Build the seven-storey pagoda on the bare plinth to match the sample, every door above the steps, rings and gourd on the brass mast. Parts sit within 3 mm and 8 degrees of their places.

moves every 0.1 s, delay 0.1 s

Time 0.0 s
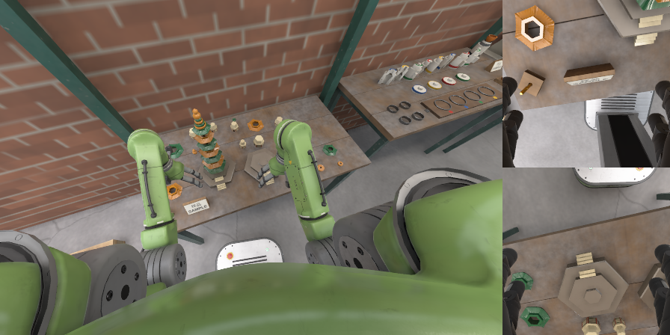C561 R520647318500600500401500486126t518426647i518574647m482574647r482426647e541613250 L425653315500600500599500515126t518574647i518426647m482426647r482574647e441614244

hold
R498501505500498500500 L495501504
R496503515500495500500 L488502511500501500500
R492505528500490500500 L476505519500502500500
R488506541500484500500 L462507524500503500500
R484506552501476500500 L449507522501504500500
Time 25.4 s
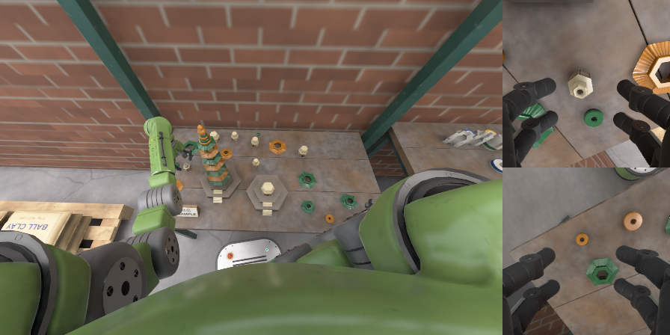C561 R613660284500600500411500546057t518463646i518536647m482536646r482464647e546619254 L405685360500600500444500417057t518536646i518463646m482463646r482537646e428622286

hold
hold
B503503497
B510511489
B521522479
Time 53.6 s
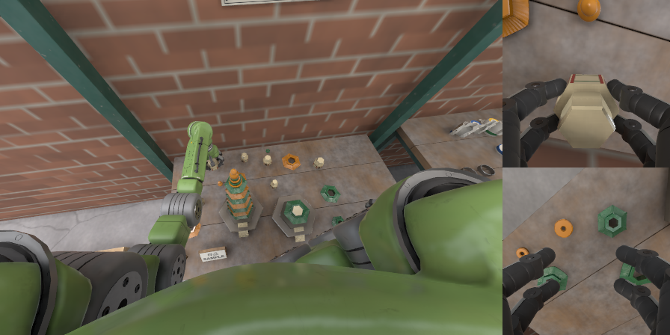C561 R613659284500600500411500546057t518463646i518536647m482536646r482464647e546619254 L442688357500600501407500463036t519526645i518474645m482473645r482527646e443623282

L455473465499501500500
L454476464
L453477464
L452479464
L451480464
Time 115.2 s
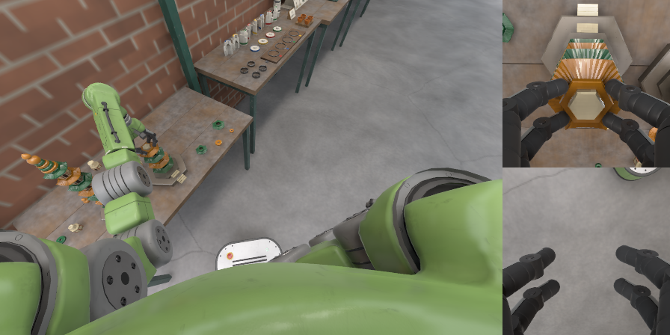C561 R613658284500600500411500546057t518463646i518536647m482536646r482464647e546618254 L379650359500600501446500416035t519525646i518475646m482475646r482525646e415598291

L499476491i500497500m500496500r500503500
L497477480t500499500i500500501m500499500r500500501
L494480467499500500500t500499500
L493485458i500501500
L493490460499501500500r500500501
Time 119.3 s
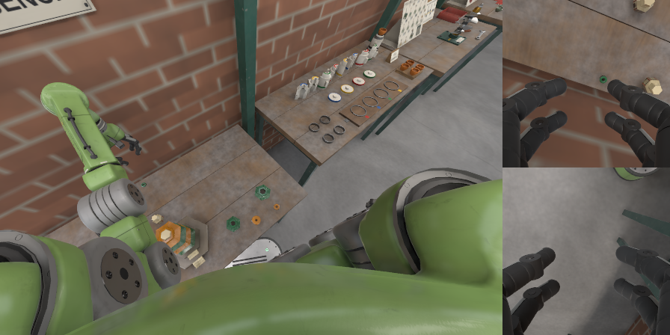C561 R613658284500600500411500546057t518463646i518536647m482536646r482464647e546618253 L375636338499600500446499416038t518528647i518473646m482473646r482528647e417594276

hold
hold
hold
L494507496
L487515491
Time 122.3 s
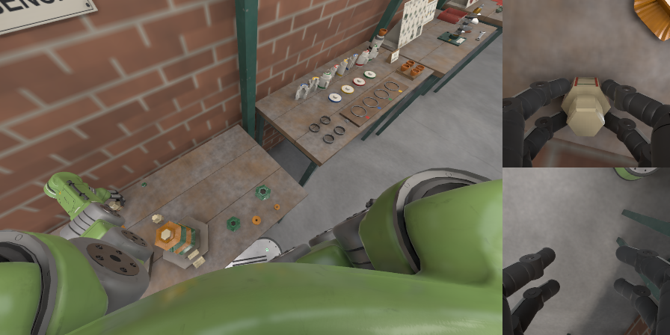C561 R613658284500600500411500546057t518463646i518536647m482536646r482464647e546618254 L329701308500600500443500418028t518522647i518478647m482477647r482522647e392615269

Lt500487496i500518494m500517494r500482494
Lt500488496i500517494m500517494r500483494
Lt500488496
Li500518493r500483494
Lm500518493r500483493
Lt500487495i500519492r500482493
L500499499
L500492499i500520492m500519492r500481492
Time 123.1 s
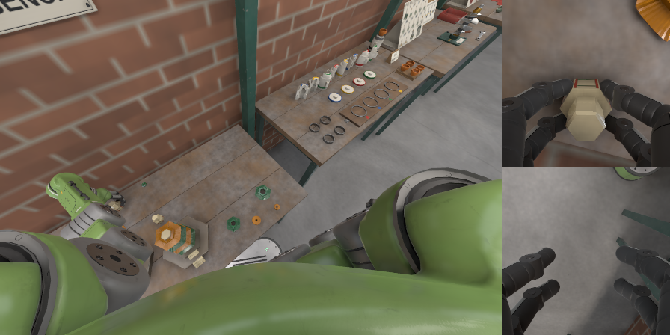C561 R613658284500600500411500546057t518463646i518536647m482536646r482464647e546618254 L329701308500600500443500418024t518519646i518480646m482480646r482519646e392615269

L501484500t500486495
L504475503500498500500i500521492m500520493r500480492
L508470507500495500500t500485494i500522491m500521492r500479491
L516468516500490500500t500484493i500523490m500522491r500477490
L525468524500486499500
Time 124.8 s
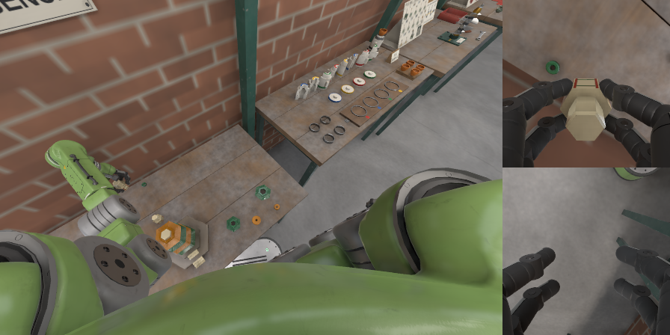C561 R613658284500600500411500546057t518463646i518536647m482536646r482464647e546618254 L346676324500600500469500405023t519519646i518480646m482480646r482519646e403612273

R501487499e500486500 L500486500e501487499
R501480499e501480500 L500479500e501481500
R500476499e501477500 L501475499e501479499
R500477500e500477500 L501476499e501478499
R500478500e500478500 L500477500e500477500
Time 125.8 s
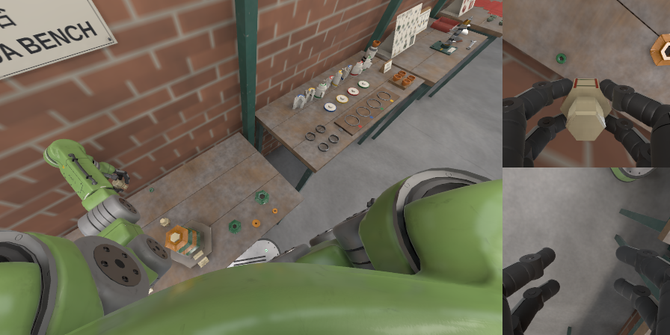C561 R613657284500600500411500546057t518463646i518536647m482536646r482464647e546618254 L346675324500600500469500405023t519519646i518480646m482480646r482519646e403613273

R500479500e500479500 L500478499i501523490m501522491r501478491e501479499
R501481500e500480500 L501481499e501480499
R501487499e500483500 L500486500e501481500
R501494499e499491500 L500493500i501523490m501522491r501478491e500489500
R500499499 Li501523490m501522491r501478491e501496500
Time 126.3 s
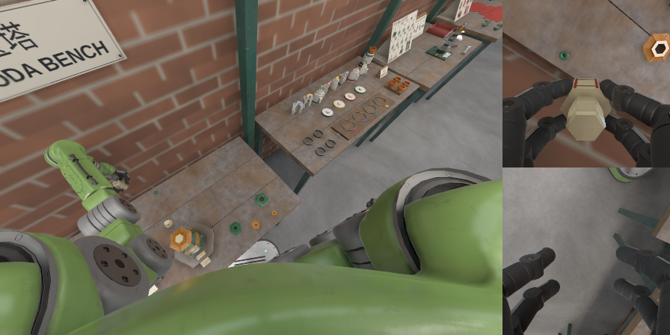C561 R613658284500600500411500546057t518463646i518536647m482536646r482464647e546618254 L346676324500600500469500405023t518519646i518480646m482480646r482519646e403612273

Li501523490m501522491r501478491
Li501523490m501522491r501478491
Li501523490m501522491r501478491
Li501523490m501522491r501478491
Li501523490m501522491r501478491 B499495498
Li501523490m501522491r501478491 B496485494
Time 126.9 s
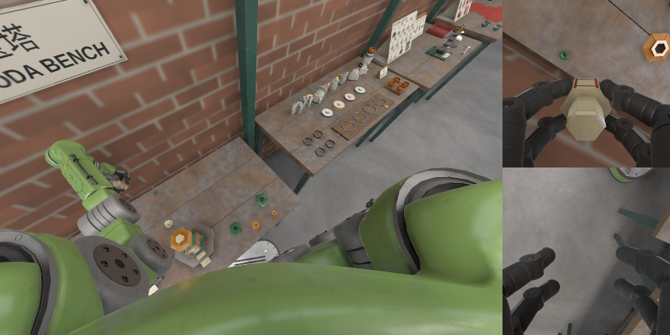C561 R613658284500600500411500546057t518463646i518536647m482536646r482464647e546617254 L346676324500600500469500405023t518519646i518480646m482480646r482519646e403612273

Li501523490m501522491r501478491 B492473488
Li501523490m501522491r501478491 B489461483
Li501523490m501522491r501478491 B486452479
Li501523490m501522491r501478491 B484446477
Li501523490m501522491r501478491 B483442475
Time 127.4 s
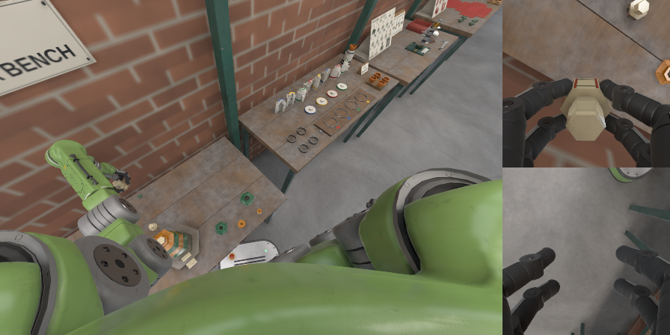C561 R614658284500600500411500546057t518463646i518536647m482536646r482464647e543617254 L346676324500600500469500405023t518519646i518480646m482480646r482519646e400612272

Li502523490m502522491r502478491 B483442475
Li502523490m502522491r502478491 B483444475
Li502523490m502522491r502478491 B485449477
Li502523490m502522491r502478491 B487456481
Li502523490m502522491r502478491 B490467486
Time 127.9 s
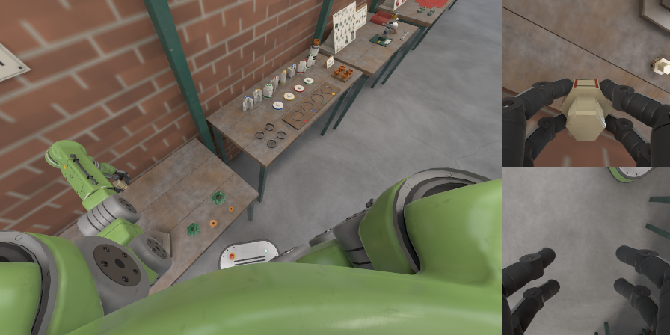C561 R613658284500600500411500546057t518463646i518536647m482536646r482464647e542617254 L345676324500600500469500405023t518519646i518480646m482480646r482519646e399612272

Li502523490m502522491r502478491 B494478490
Li502523490m502522491r502478491 B498490495
Li502523490m502522491r502478491
Li502523490m502522491r502478491
Li502523490m502522491r502478491
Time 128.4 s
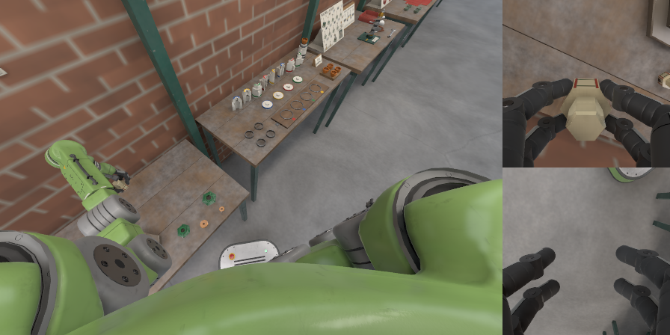C561 R613658284500600500411500546057t518463646i518536647m482536646r482464647e546617254 L346676324500600500469500405023t518519646i518480646m482480646r482519646e403612273

Li502523490m502522491r502478491
Li502523490m502522491r502478491
Li502523490m502522491r502478491
Li502523490m502522491r502478491
Li502523490m502522491r502478491
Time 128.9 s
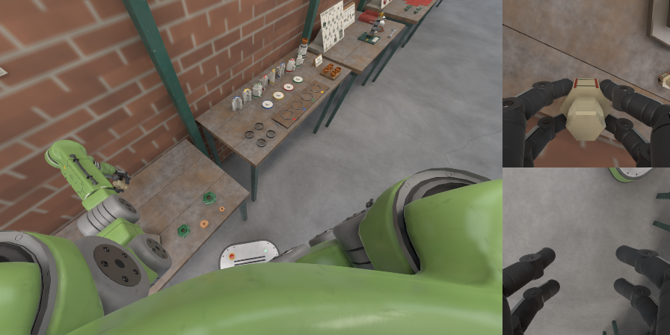C561 R613658284500600500411500546057t518463646i518536647m482536646r482464647e546617254 L346676324500600500469500405023t518519646i518480646m482480646r482519646e403612273

Li502523490m502522491r502478491
L501499498i502523490m502522491r502478491
L502498492500499500500i502523490m502522491r502478491
L502496483500497500500i502523490m502522491r502478491
L502494470500494500500i502523490m502522491r502478491
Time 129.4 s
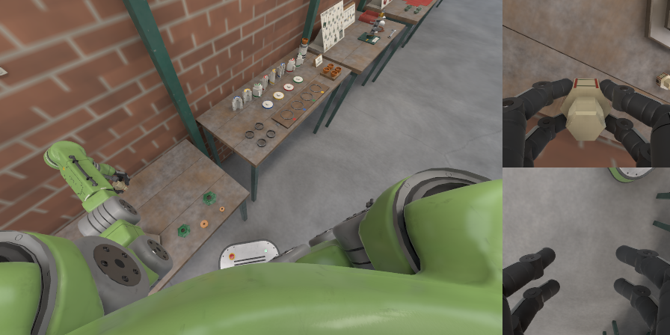C561 R613658284500600500411500546057t518463646i518536647m482536646r482464647e546617254 L346675321500600500470500405023t518519646i518480646m482480646r482519646e404612272

L503493459500491500500i502523490m502522491r502478491
L505492449500487500500i502523490m502522491r502478491
L507492443500484500500i502523490m502522491r502478491
L508493441500482499500i502523490m502522491r502478491
L509494440499481499500i502523490m502522491r502478491
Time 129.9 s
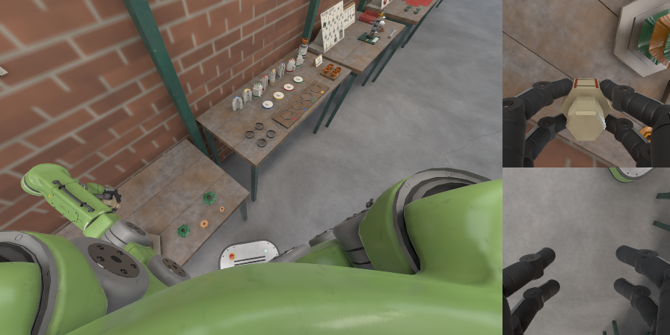C561 R613658284500600500411500546057t518463646i518536647m482536646r482464647e546617254 L349671297500600501492501400023t518519646i518480646m482480646r482519646e412616258

L510496440499480499500i502523490m502522491r502478491
L511498441499481499500i502523490m502522491r502478491
L512500445499484500500i502523490m502522491r502478491e523505480
L512502451499488500500i502523490m502522491r502478491
L511504462499492499500i502523490m502522491r502478491
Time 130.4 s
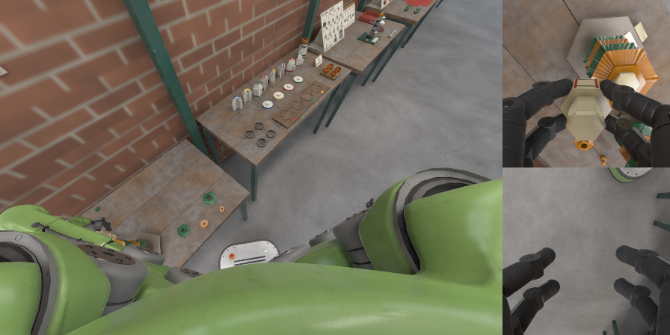C561 R613658284500600500411500546057t518463646i518536647m482536646r482464647e546617254 L354669267500600501524501403023t518519646i518480646m482480646r482519646e425617244

L508504473499495499500i502523490m502522491r502478491
L505503486499497500500i502523490m502522491r502478491
Li502523490m502522491r502478491
Li502523490m502522491r502478491
Li502523490m502522491r502478491
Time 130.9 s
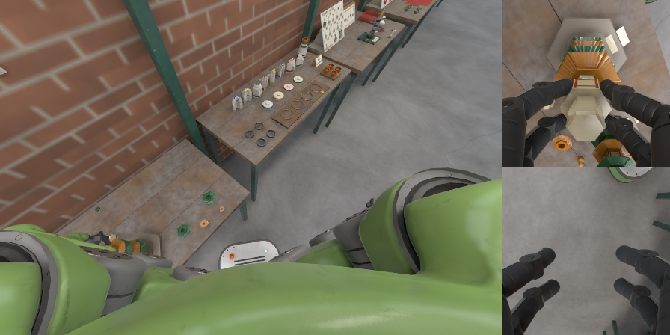C561 R613657284500600500411500546057t518463646i518536647m482536646r482464647e546617254 L357670257500600500531500405023t518519646i518480646m482480646r482519646e431618240

Li502523490m502522491r502478491
L500500499i502523490m502522491r502478491
L500503499i502523490m502522491r502478491
L500509499i502523490m502522491r502478491
L501513499i502523490m502522491r502478491
L501511499i502523490m502522491r502478491
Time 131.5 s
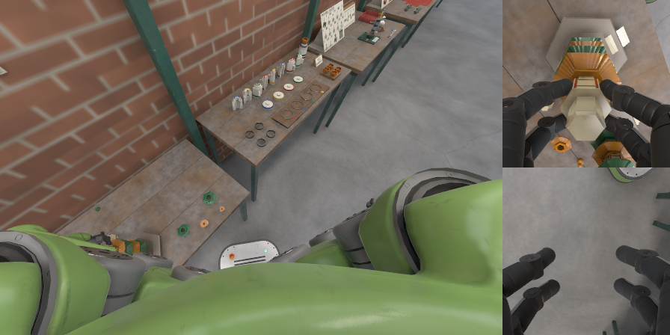C561 R613657284500600500411500546057t518463646i518536647m482536646r482464647e546617254 L357673257500600500531500405023t518519646i518480646m482480646r482519646e431619240

L500509500i502523490m502522491r502478491
L500508500i502523490m502522491r502478491
L500506500i502523490m502522491r502478491
Li502523490m502522491r502478491
Lt499483493i502523490m502522491r502478491
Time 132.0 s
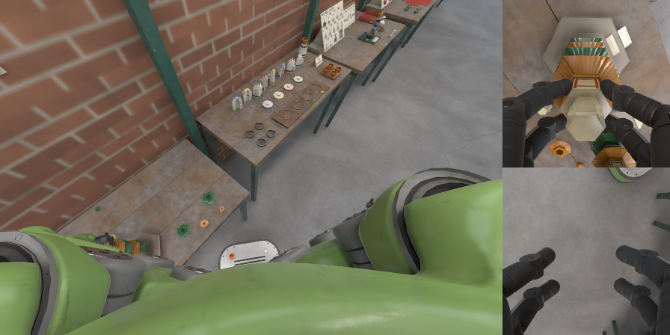C561 R613657284500600500411500546057t518463646i518536647m482536646r482464647e546617254 L357677257500600500531500405023t518519646i518480646m482480646r482519646e432621240

Li502523490m502522491r502478491
Li502523490m502522491r502478491
Li502523490m502522491r502478491
L500501501i502523490m502522491r502478491
Li502523490m502522491r502478491
Li502523490m502522491r502478491
Lt500491497i501513496m501512496r501487496
Lt500499500i500501500m500501500r500499500
Lt500501500i500499500m500499500r500501500
L500501500t500501500i500499500m500499500r500501500
L500496500t500502500i500499500m500499500r500501500
L500486500t500502500i500498500m500498500r500502500
L500475500t500504500i500496500m500496500r500504500
L500467500t500504500i500496500m500496500r500505500
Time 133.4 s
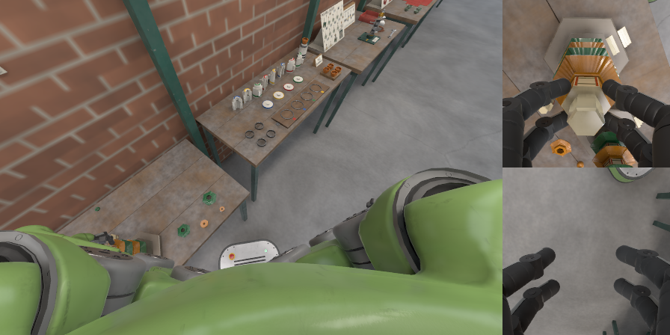C561 R613657284500600500411500546057t518463646i518536647m482536646r482464647e546617254 L357674257500600500531500405030t518523646i518477646m482477646r482522646e432619240

L498467504500502499500
L495476513500503499500t500502500i500498500m500498500
L493488526500505500500
L494500541500507500500
L498509553500509500500
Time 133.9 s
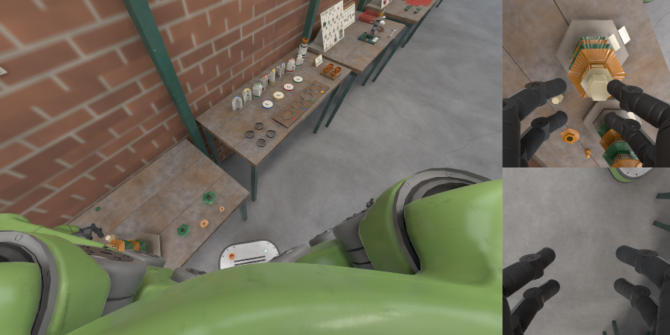C561 R613657284500600500411500546057t518463646i518536647m482536646r482464647e546617254 L355660263500600500526500404038t518527646i518473646m482473646r482527647e428613242

L505516560501512500500
L514520561501513500500
L523522559501514500500
L531524555501514500500
L538525550501513500500
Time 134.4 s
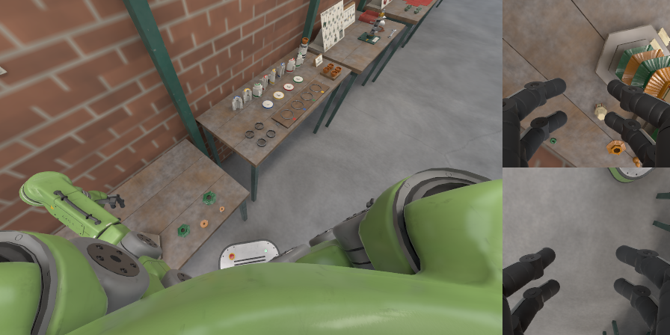C561 R613657284500600500411500546057t518463646i518536647m482536646r482464647e546617254 L360668294500600499505499400039t518527646i518473646m482473646r482527647e423615251

L543527545501513500500
L547528540501512500500
L551529535501511500500
L554530529502511500500
L555532524502510500500
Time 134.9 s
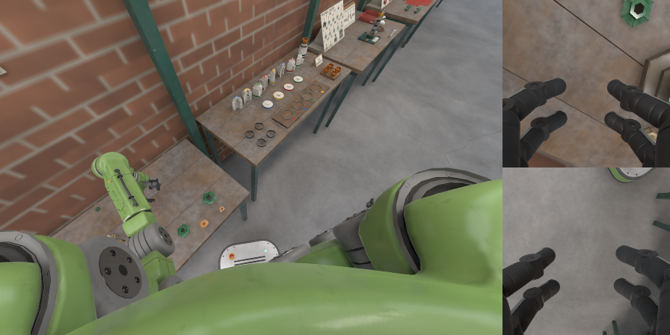C561 R613657284500600500411500546057t518463646i518536647m482536646r482464647e546617254 L383682317500600499482499402039t518527646i518473646m482473646r482527647e429619256

L556534519501509499500
L556536515501508499500
L556537510501507499500
L554538506501506499500
L550539502501505499500
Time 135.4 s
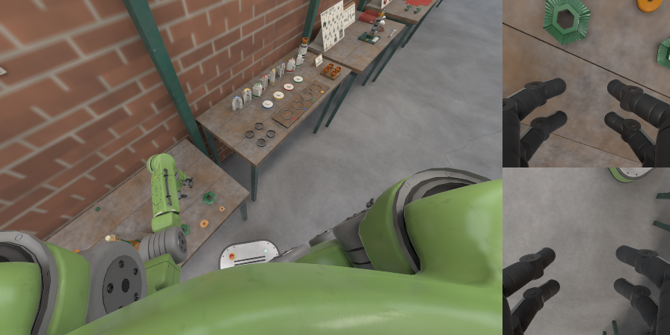C561 R613657284500600500411500546057t518463646i518536647m482536646r482464647e546617254 L413700327500600499467499406039t518527646i518473646m482473646r482527647e437625256

L542535498501504499500
L530528497
L518518497501501500500
L508509497
L502503498
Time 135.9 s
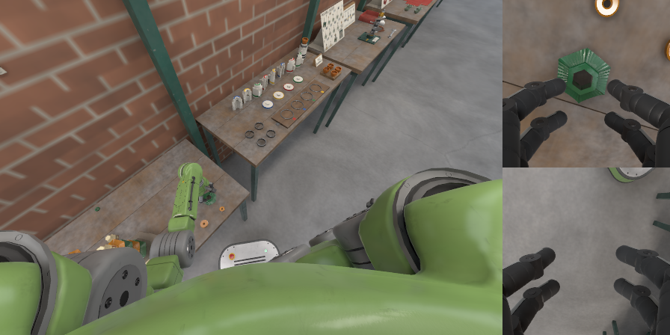C561 R613657284500600500411500546057t518463646i518536647m482536646r482464647e546617254 L432716328500600500461500408039t518527646i518473646m482473646r482527647e441629255

hold
hold
L499508501500510500500
L500515502500521500500
L500518502500530500500
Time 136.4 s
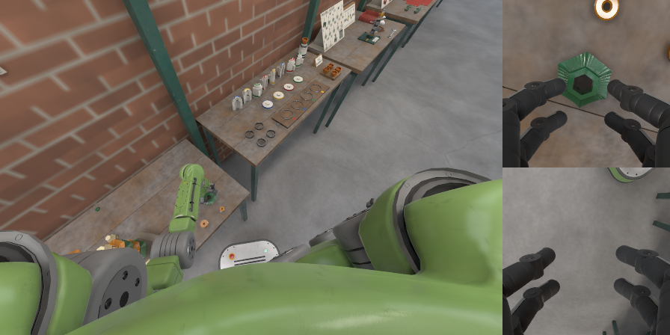C561 R613657284500600500411500546057t518463646i518536647m482536646r482464647e546617254 L433718327500600500456500410039t518527646i518473646m482473646r482527647e441630255

L500518502501534499500
L500520501501532499500
L499521501501527500500t500498500i500502500m500502500r500497500
L500518500500516501500t500492500i500508500m500508500r500492500
L500513500t500499500i500503500m500502500r500497500
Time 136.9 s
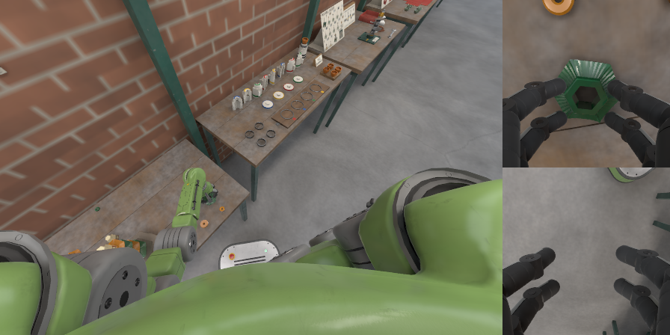C561 R613657284500600500411500546057t518463646i518536647m482536646r482464647e546617254 L433728328501600500415501447038t518527646i518473646m482473646r482527647e440633259

L500507500t500492498i500512497m500512497r500488497
L500504499t500486495i500521492m500521492r500478492
Lt500480492i500529487m500528488r500470487e500506495
Li500527488r500472488
hold
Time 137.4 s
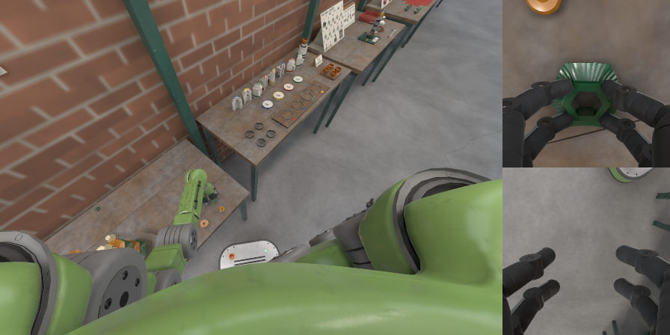C561 R613658284500600500411500546057t518463646i518536647m482536646r482464647e546617254 L433731329500600500413500451025t519521646i518480645m482480645r482521645e440634261

Li500526489
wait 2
L500494499
L501483498
L505468498t500485494i500523491m500522491r500477491e503497484
L511458493500502499500t500488495i500519493m500518493r500481493e504497479
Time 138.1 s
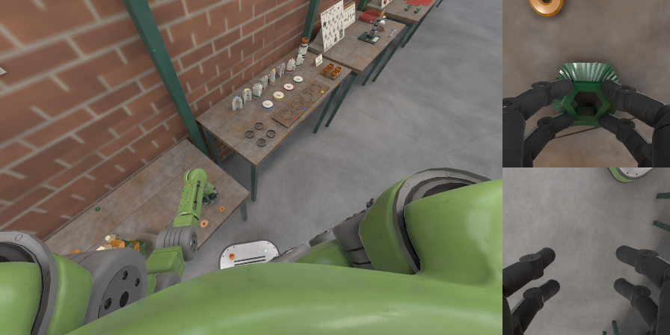C561 R613657284500600500411500546057t518463646i518536647m482536646r482464647e546617254 L433728328500600500413500451025t519520645i518480645m482480645r482521645e441634258

L518451489500503500500t500486495i500522492m500521492r500478492
L525448487500504500500t499483494i500525490m500524490r500475490
L528447486499505500500t499482493i500526489m500525489r500474489
L527446488499505500500
L526445490499505499500
